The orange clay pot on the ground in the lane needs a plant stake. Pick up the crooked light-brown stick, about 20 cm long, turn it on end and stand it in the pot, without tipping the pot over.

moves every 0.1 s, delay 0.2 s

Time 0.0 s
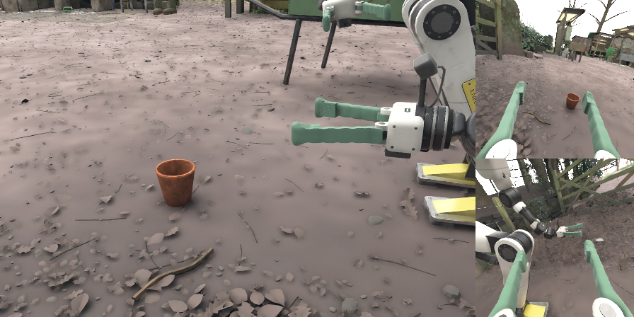C526 R569526490499507400402517502124e605457606 L527555401409507540541502591124e622470381

hold
R500502500 L500502500
R501507500e499507501 L501507500e498507500
R501513500e498514503 L501513500e498513499
R501518500e497520504 L500519500e497519499
R500522500e497523503 L500523500500500500500e494522502
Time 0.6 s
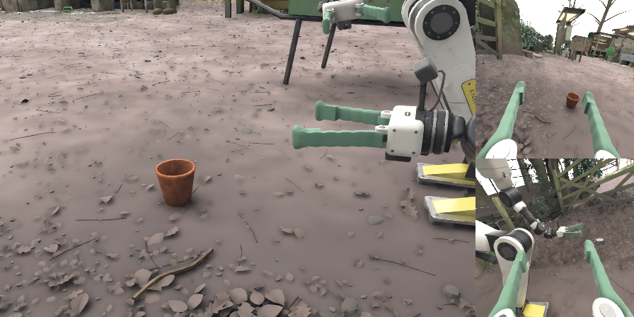C526 R569529490499507400402518502124e605458605 L527557401409507541541502591124e621471381

R500526500500500499500e497525501 L501526500e492525504
R499525500e496525502 L501524500e493524503
R500521500e496523504 L499521500e497522500
R500519500e497522505 L500520500e498520499
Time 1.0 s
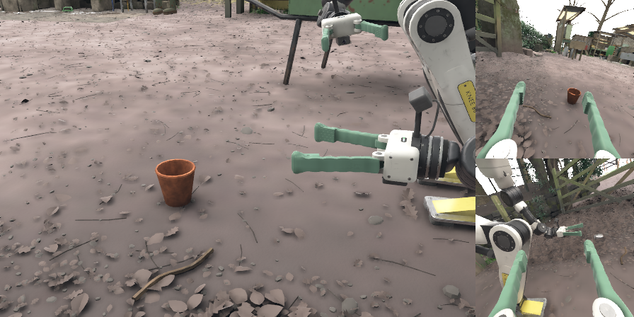C526 R569539490500507400402518502124e603468607 L528568400409507541541502591124e618480382

R500520500e497522504 L500520500e497520500
R500520500e497522503 L500521500e497521500
R499519500e497521505 L499519500e498520499
R499518500e497521505 L500518500e498519499
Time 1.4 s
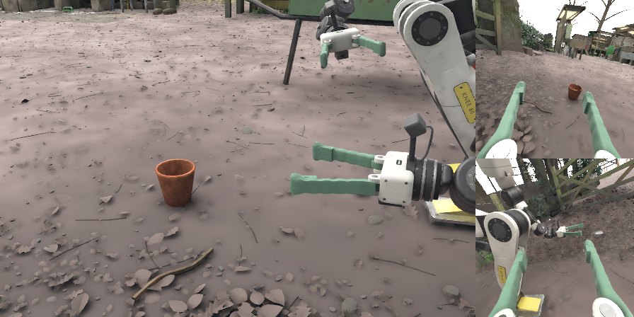C526 R569548490500507400402518502124e602478608 L527577400409507541541502591124e617490383

R499519500e498521504 L500518500e497519500
R499520501e498521503 L499520500e495520502
R500519500e497520503 L499519500e496520502
R500519500500500501500e497520502 L499519501e495520504
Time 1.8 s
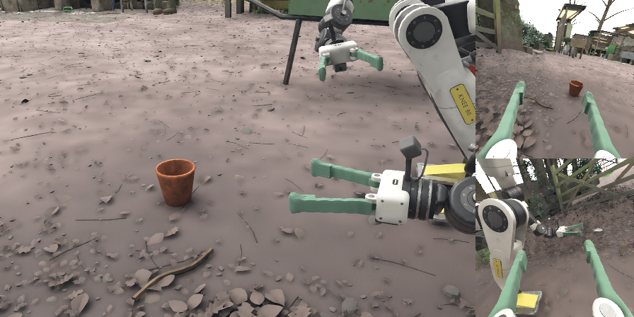C526 R569557490499507400402518502124e601488610 L527585400409507541541502591124e616499383

R500519500e498519501 L499519501e494520505
R500519500e499518500 L499519500e493520507
R500516500e499516501 L500516500e495517505
R500512500e499513502 L500512500e497514502
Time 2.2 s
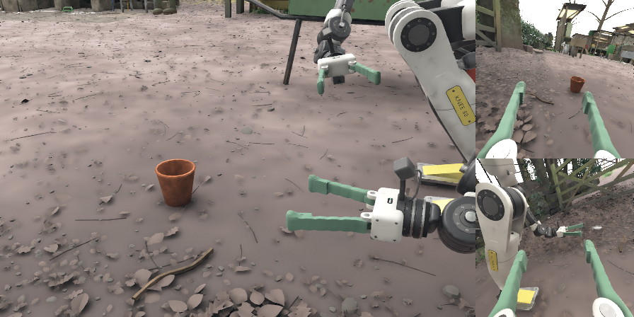C526 R569565490499507400402517502124e600497611 L527594401409507541541502591124e613508384

R500507500 L500507500
hold
hold
hold
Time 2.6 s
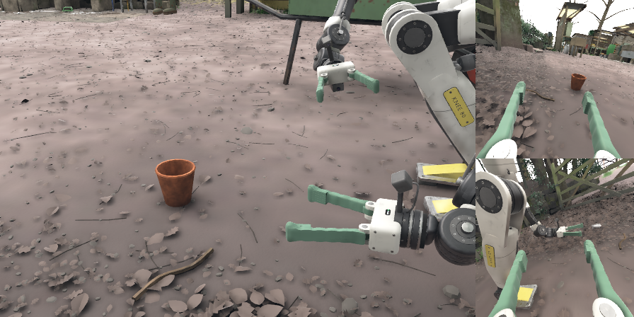C526 R569570490499507400402518502124e599502611 L527598401409507541541502591124e611514385

L490501502500497497500
L478502504500494494488
L469504506501491490500
L464507507501489487477
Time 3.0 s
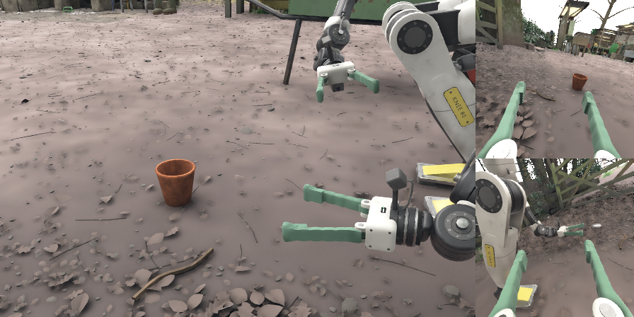C526 R569570490499507400402517502124e599502611 L524598401408510538538500593124e612513385

L464508508500488486500
L465509508500488486480
L466511507501489485500
L467511505501489485486
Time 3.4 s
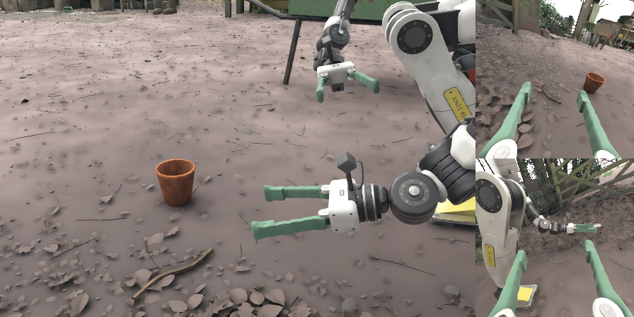C526 R569570490499507400402517502124e599502611 L508601405406527522521494598099e609510377

L470512505501488486500
L471513506500488486485
L473515505500488485500
L475515503501488486486
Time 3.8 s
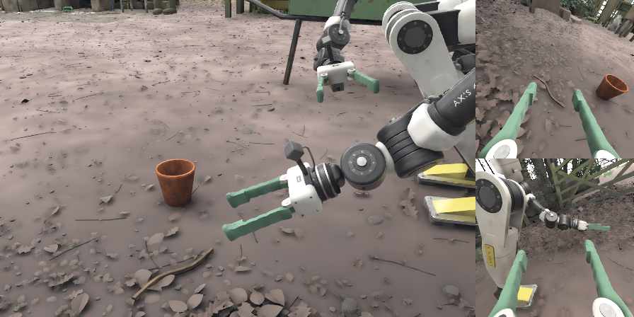C526 R569570490499507400402517502124e599502611 L494606407411546507502490599077e603511376

L477516502501488486500
L479517503501488485491
L480517502500488485500
L483519502500488486500
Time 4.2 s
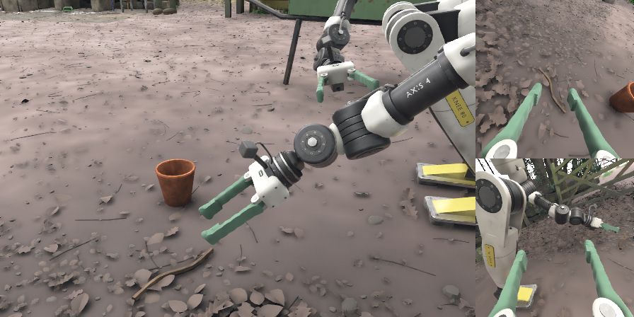C526 R569570490499507400402517502124e599502611 L483613409423564492482491598056e594515383

L485519500501488486500
L488519500501489486500
L490518499500490487500
L493517499500491490500
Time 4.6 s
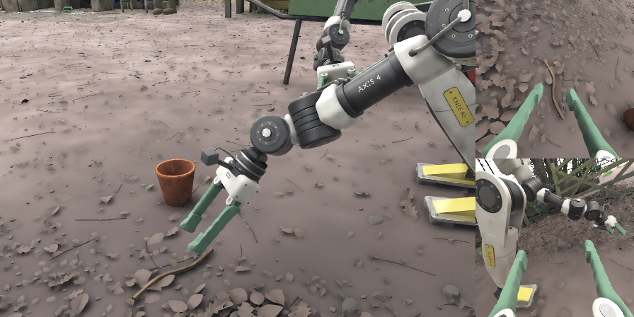C526 R569570490499507400402517502124e599502611 L476622409441578481463495593052e582518394

L494516499501495494500
L496515500
L497509498
L499503500
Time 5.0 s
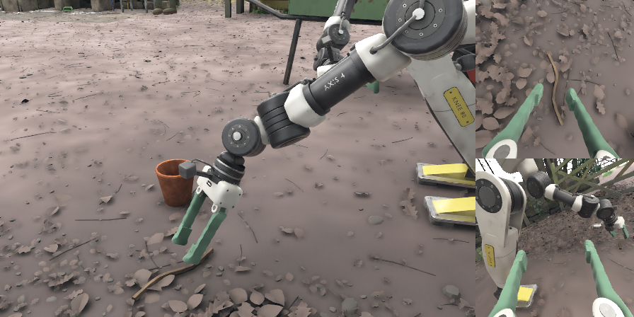C526 R569570490499507400402517502124e599502611 L473629409453585476454500589052e570518404

hold
hold
hold
L498502499
L497503499
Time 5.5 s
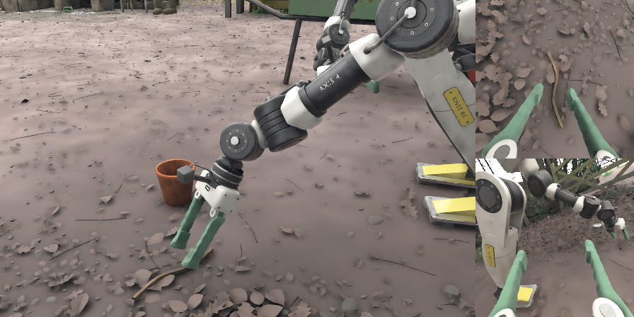C526 R569570490499507400402517502124e599502611 L472631409453585476454500589052e568518406

L496504499500499500500
L496504499
L497504498
L497504498
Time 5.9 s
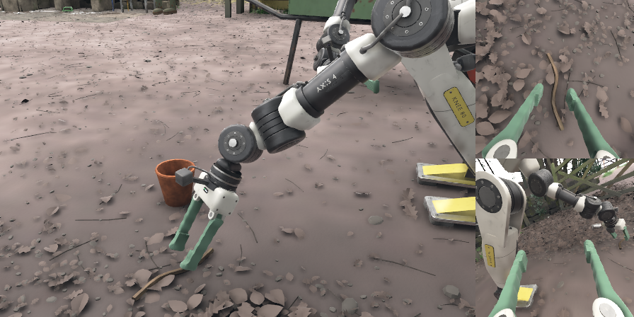C526 R569570490499507400402517502124e599502611 L471632409453585476453500589052e566518407

L497504499
L498504499
L499505499
L498505500
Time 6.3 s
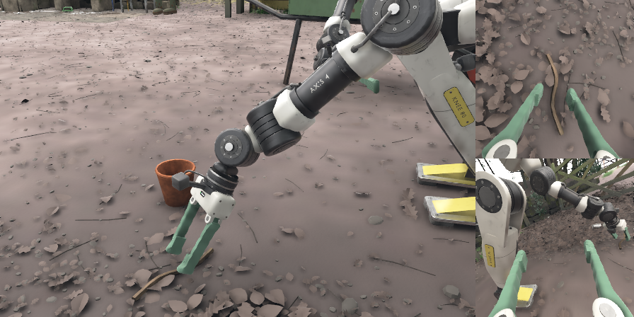C526 R569570490499507400402517502124e599502611 L470634408453585476453500588052e562517409

L499505500499499500500
L500505500
L499505500500500500500
L499505499
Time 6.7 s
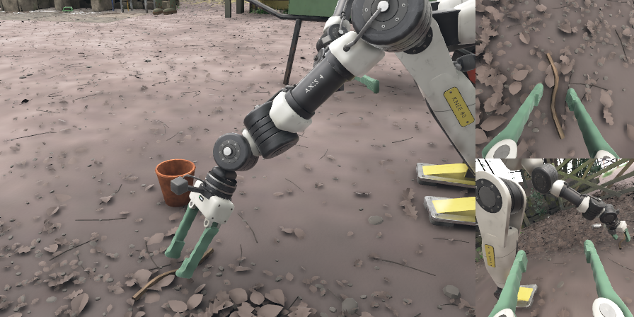C526 R569570490499507400402517502124e599502611 L469636408454585475453500588052e559516412

L500505499
L499505500
L499506500
L499506500
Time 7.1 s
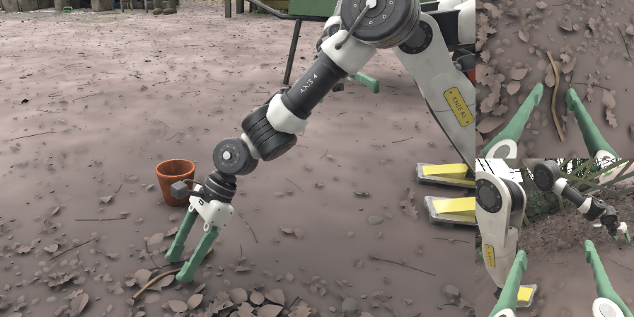C526 R569570490499507400402517502124e599502611 L469638408453585475453500588052e556515415

L500500500
hold
hold
L500500500
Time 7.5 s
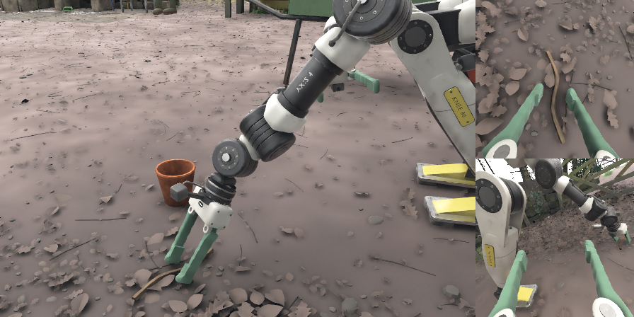C526 R569570490499507400402517502124e599502611 L469639408454585475453500588052e554515416

hold
hold
L500502500500500500473
L500503500500500500460
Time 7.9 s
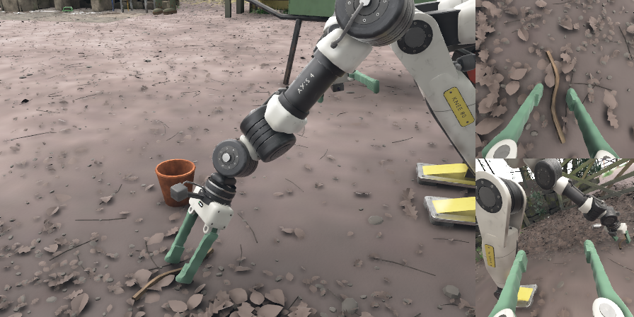C526 R569570490499507400402517502124e599502611 L469639408453585475453500588052e554515416

L500504500500500500490
L500504500500500500490
L501504499500500500490
L501503499500500500490
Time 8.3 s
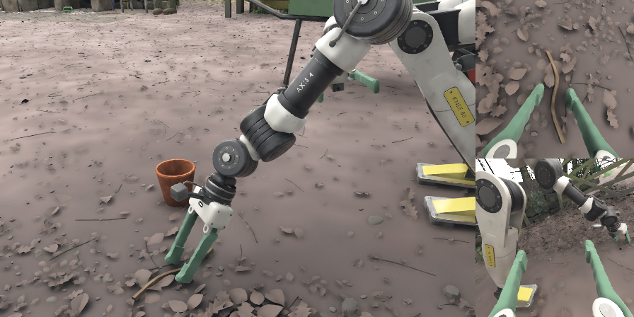C526 R569570490499507400402517502124e599502611 L469639408453585475453500588044e554514417

L501503499500500500490
L501503499500500500490
L501503499500500500490
L500503498500500500473
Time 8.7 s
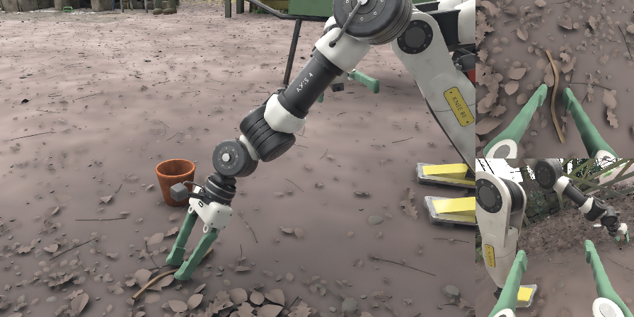C526 R569570490499507400402517502124e599502611 L469639408453585475453500588032e554514417

hold
hold
hold
hold
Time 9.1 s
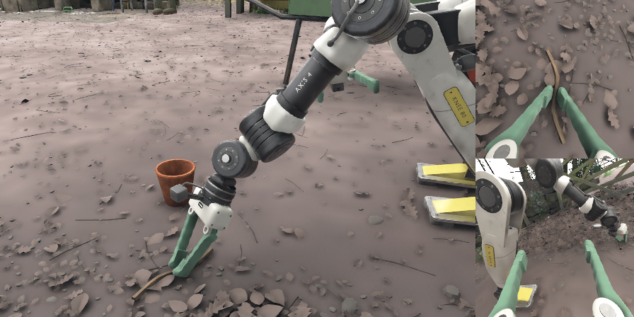C526 R569570490499507400402517502124e599502611 L469640408454585475453500588010e553514417

hold
L500493500
L500485500501499501500
L500480501502498502500
L499475504505497503500
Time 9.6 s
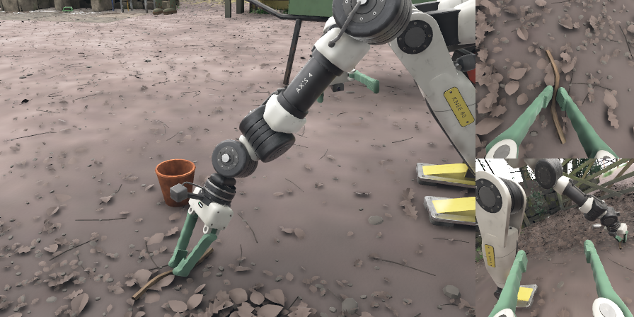C526 R569570490499507400402518502124e599502611 L469639408454585475453500588010e555515415

L498469506508495505500
L498466507509493506500
L498464511512492507500
L496461515514491508500e531504493
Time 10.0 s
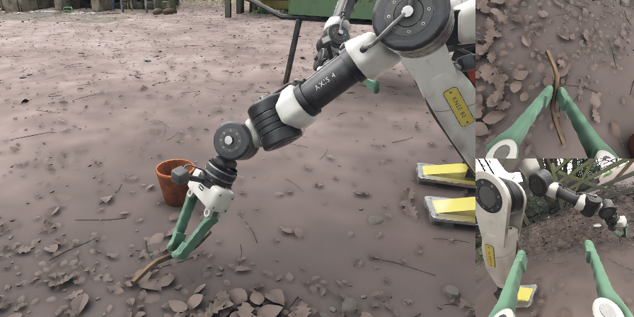C526 R569570490499507400402517502124e599502611 L468627409451585479448492585010e568518404

L495462519515491507500e527504501
L495466523515491505500e521504506
L495469525516492505500e517504510
L496472527516492504500
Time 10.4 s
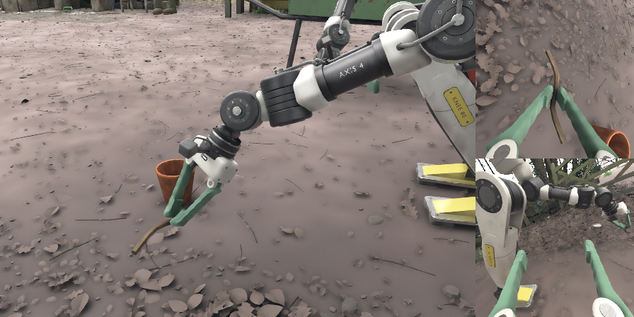C526 R569570490499507400402517502124e599502611 L467611416445583489440470574010e581520401

L495475530516492503500
L495478531517492502500
L494480532517492501500
L494483534517493500500
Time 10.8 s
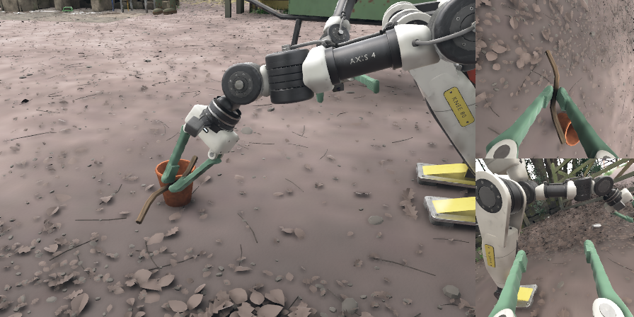C526 R569570490499507400402517502124e599502611 L465598428441581501434451556010e587521406

L494485535517493498500e498502530
L494487535517493497500e497501533
L494488536517493497500
L495491536516493496500
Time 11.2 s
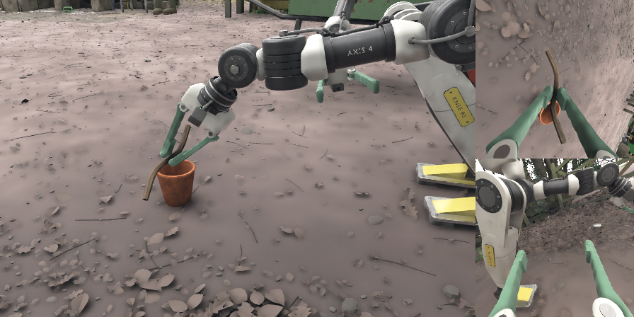C526 R569570490499507400402517502124e599502611 L463591442441579515428439533010e588522418

L495492536516494495500
L495494535516494494500
L495496533516494493500
L495496532516494492500e484496513
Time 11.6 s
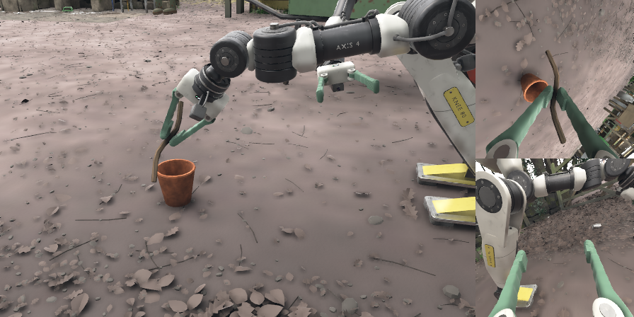C526 R569570490499507400402517502124e599502611 L461586458443577529422439510010e585522430

L496498531515494491500e482497502
L496499528515494491500e480497498
L496500525515495490500e479496501
L497501522514495489500e478496501
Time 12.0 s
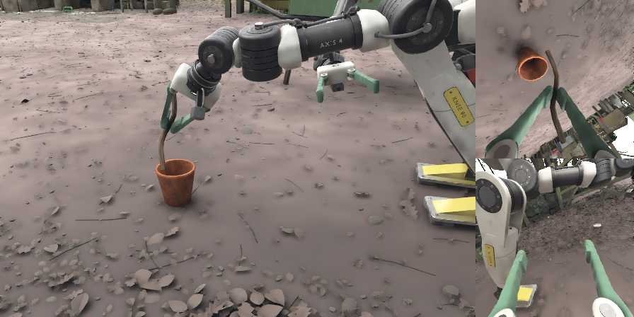C526 R569570490499507400402517502124e599502611 L459585473449575542415449488010e578520437

L498501518511496490500e480496498
L499501514509497492500e483496496
L499501511507498494500e487497497
L499501508504498496500e491498497
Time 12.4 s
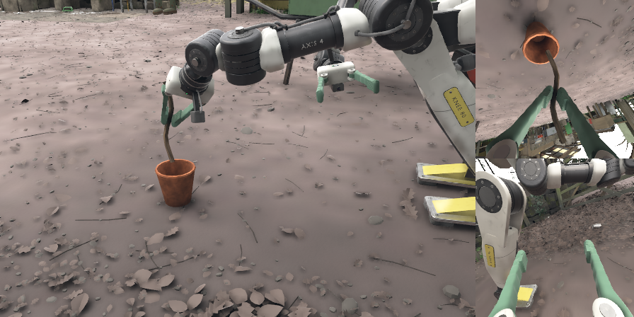C526 R569570490499507400402518502124e599502611 L457585482456573553410466472010e569518437

L499501504502499498500
hold
L500500500
hold
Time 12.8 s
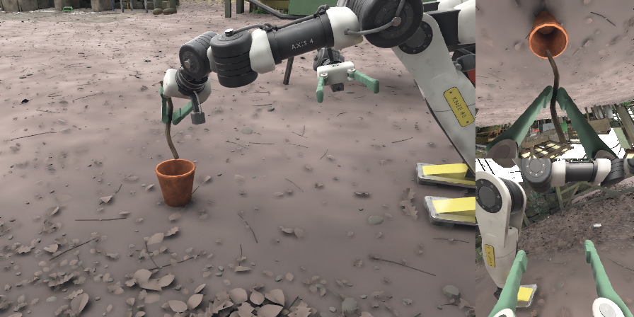C526 R569570490499507400402517502124e599502611 L457585486459572557409474467010e565517435

L500501500499500499500
L501504498497500498500
L500509497495500496500
L499519498494499495500
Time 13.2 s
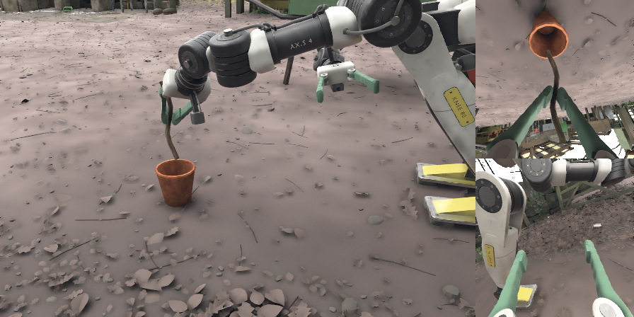C526 R569570490499507400402517502124e599502611 L457586486460573556409475468010e564517435

L498527500494499495500
L498531501495499496500
L498531501496499497500
L498531501496500498500
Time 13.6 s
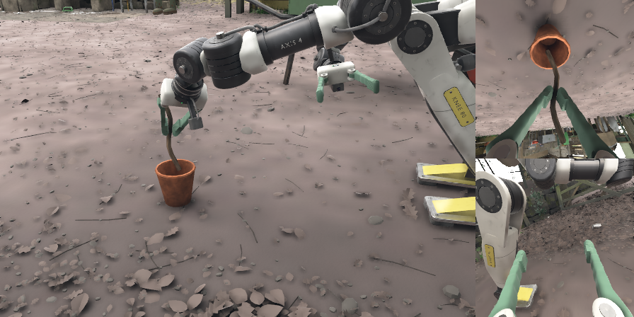C526 R569570490499507400402518502124e599502611 L456595486465580550407479469010e560516435

L498530501497500498500
L499526500
L500522501
L500517501499500500500
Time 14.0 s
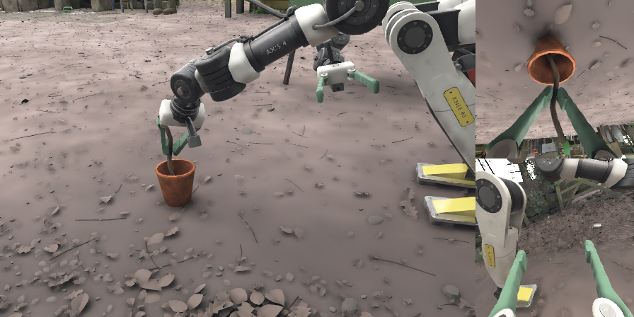C526 R569570490499507400402518502124e599502611 L455609486468583546407481470010e551512435

L500512500
L500509499
L500507499
hold
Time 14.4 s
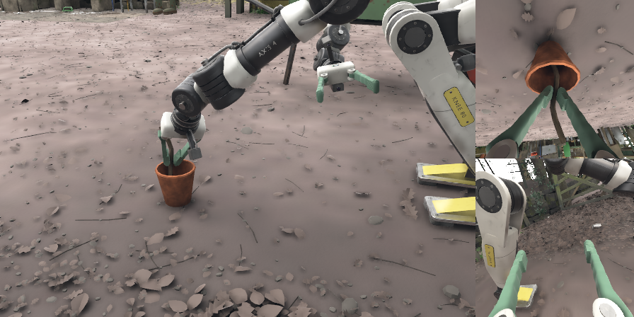C526 R569570490499507400402517502124e599502611 L455616486468583545407480470010e543508435

hold
L500500500500500500500
hold
hold
hold
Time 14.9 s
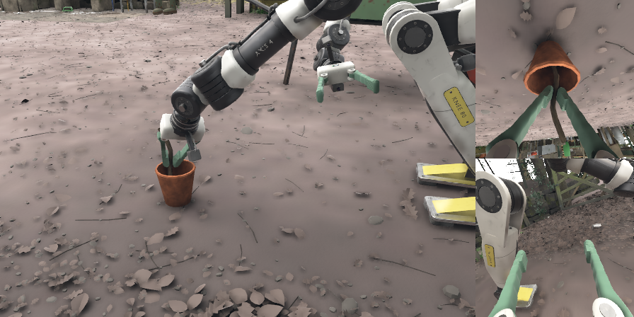C526 R569570490499507400402517502124e599502611 L455616487468583546407480470010e541507435

hold
L500500500500500500515
hold
hold
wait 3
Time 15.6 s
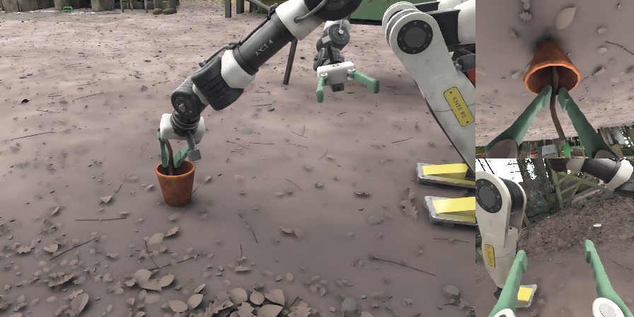C526 R569570490499507400402517502124e599502611 L455616487468583545407480470021e541507435

L501498498
L505494495
L508488491500500499515
L508479489e530516486
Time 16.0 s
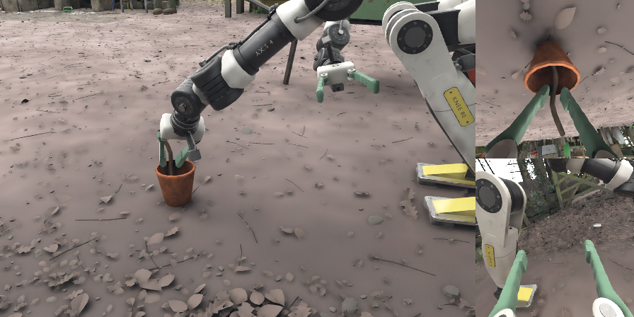C526 R569570490499507400402518502124e599502611 L455616486468583545407480470025e542507435

L508473488500500500533e530515484
L510469488
L510465488500500500540
L509463488500500500528
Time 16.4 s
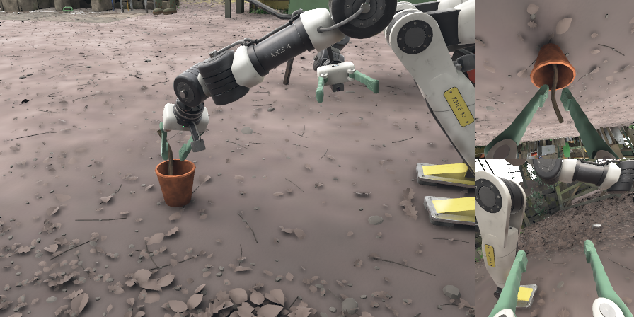C526 R569570490499507400402517502124e599502611 L458607482468583545407481470033e554514430

L508463489501500500500
L506468491
L505474494
L503481496
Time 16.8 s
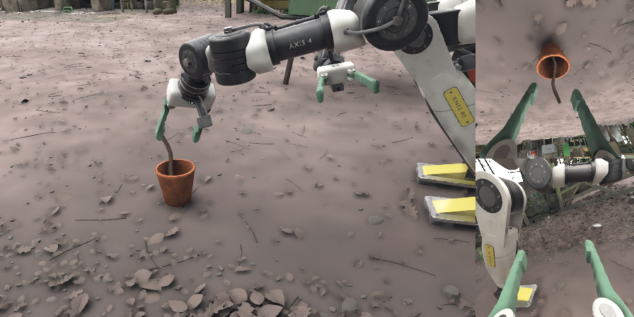C526 R569570490499507400402517502124e599502611 L463591476467583545407480469075e565518428

L502487497
L501493499
L500498500
hold
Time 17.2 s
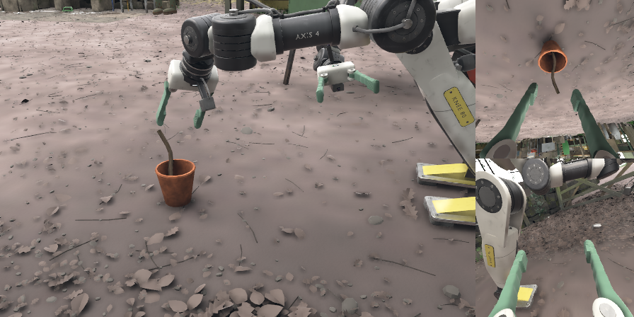C526 R569570490499507400402517502124e599502611 L464582474467583545407480469075e567519429

hold
L500500500
hold
hold
